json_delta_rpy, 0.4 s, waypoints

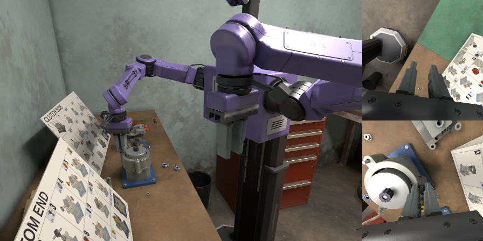R 514 -179 125, -1 0 -100, 81 -58 -1, 13. L 420 330 318, 0 0 -100, 100 7 0, 26. Base. Camera 718 639 534, -48 -81 -34, -86 51 -1

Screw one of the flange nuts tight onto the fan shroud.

{"right": {"position": {"x": 1.2, "y": -0.9, "z": -0.1}, "rotation": {"roll": -0.4, "pitch": -0.6, "yaw": -54.1}, "grip": 0.00}, "left": {"position": {"x": 0.7, "y": -0.3, "z": -0.2}}}
